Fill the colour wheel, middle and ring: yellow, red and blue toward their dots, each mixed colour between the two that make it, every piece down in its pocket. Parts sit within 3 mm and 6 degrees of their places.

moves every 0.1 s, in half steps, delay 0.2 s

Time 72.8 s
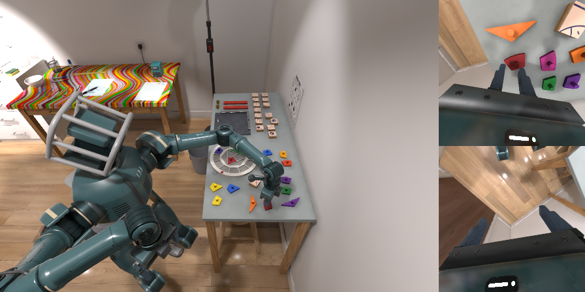C544 R450673313500600500553500585110e384632279 L545731394500600500551500586028e498680452

L500500500
hold
L498502500
L498514502
L498528502500498500494
L500532502
L500524500
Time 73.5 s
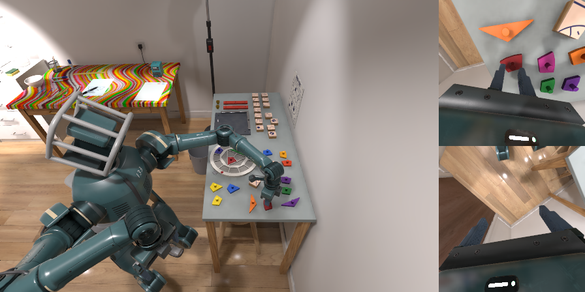C544 R450673313500600500553500585110e384632279 L546734395500600500551500586028e498681453

L500514500
hold
L500500500
L500500500500502500478
hold
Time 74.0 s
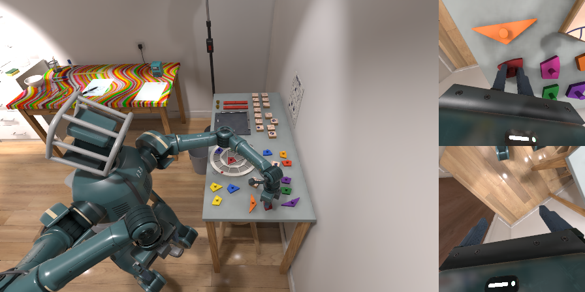C544 R450673313500600500553500585110e384632279 L546739396500600500550500586022e498683453

hold
hold
hold
hold
hold
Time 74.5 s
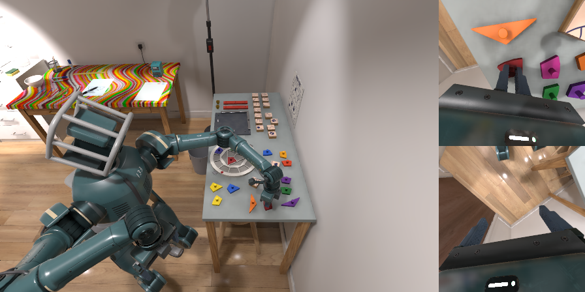C544 R450673313500600500553500585110e384632279 L546739396500600500551500586013e498683453

hold
L500480500
L496460503500498500500
L484446516500490500500
L471444535500482498500
L451460555500472498500
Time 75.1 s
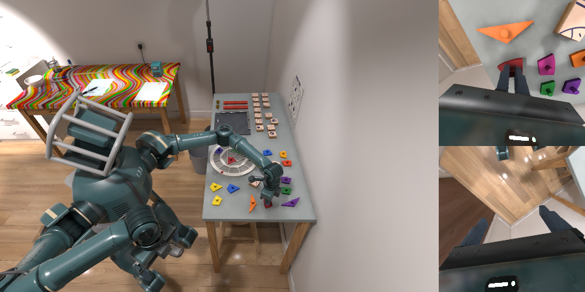C544 R450674313500600500553500585110e384632279 L544732397501600500548500588012e497680455

L438482572500464498500
L430496579499460496500
L427500581499458496500
L427502581499458496500
L427502581497458496500
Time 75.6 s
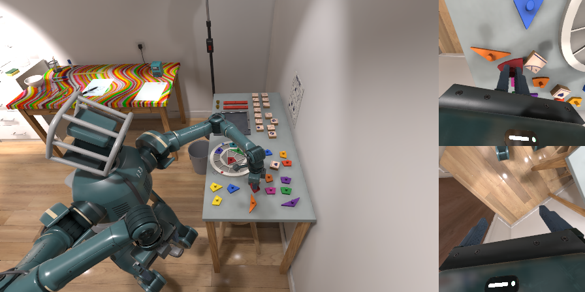C544 R450674313500600500553500585110e385632279 L529726414505600500521499598012e489679474

L427502581497458496500
L427502583497458496500
L427502583495458497500
L430504579495460497500e395498559
L437514570497464496500e401500544
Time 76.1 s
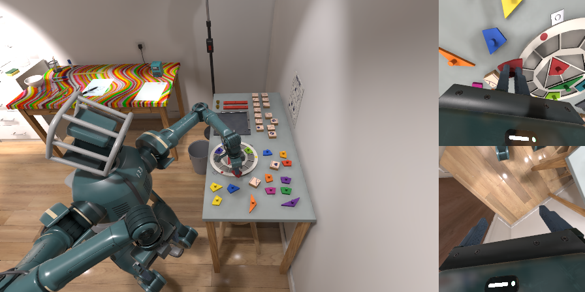C544 R450673313500600500553500585110e385632279 L507726439510599500477502597013e461677501

L451524553498472498500e416500532
L474530532498484500500e452496515
L492530511e484500504
L500520500
hold
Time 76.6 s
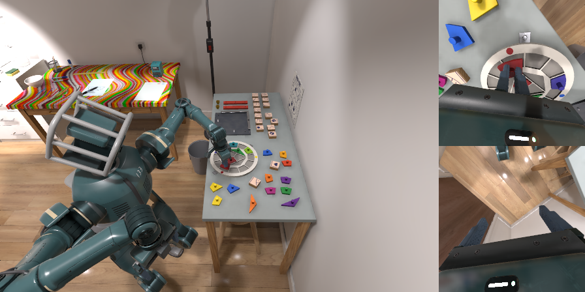C544 R450673313500600500553500585110e385632279 L497732451512599500457505590013e443677509

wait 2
L498502500
L496506501
L496508501
L498508500
L496506501
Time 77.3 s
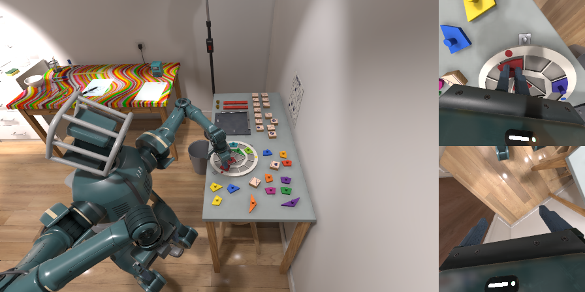C544 R450674313500600500553500585110e384632279 L496734451512599500457505590013e443677509

L496504501
L498504500499500506500
L500506500500500514500
L502508500500500516500
L504508499500500514500
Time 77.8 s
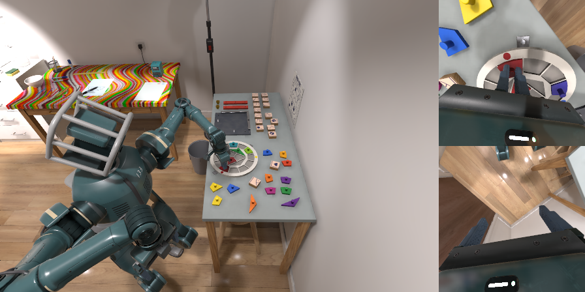C544 R450673313500600500553500585110e384632279 L495735451510599500457504590013e443677509

hold
hold
L500502500
hold
L500502500500500500516
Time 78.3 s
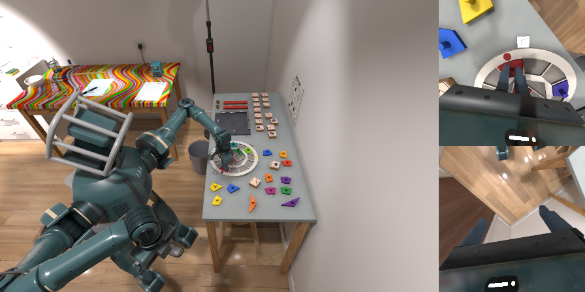C544 R450673313500600500553500585110e384632279 L496737451500600500457500590013e447677507

hold
hold
hold
L500496500
L500476500
L498456500
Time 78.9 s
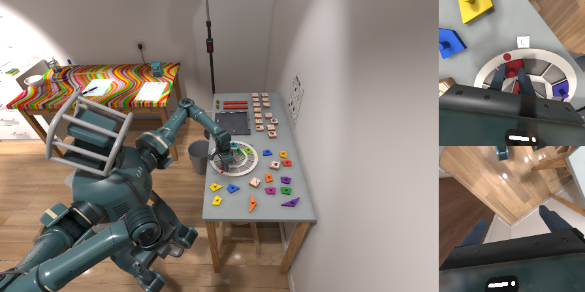C544 R450673313500600500553500585110e384632279 L496737451500600500457500590029e447677507

L495460491500500502500
L490474475499504504500
L481488450495508509500
L470494430496510513500
L464500420496512513500
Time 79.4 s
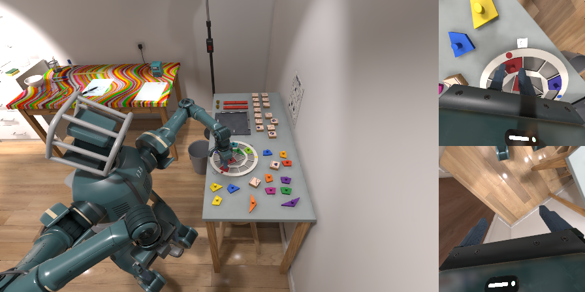C544 R450673313500600500553500585110e385632279 L494729447498600499458500591029e451677506

L465502422494512513500
L470504430494510513500
L473508439495508511500
L482516460497506507500
L492520483
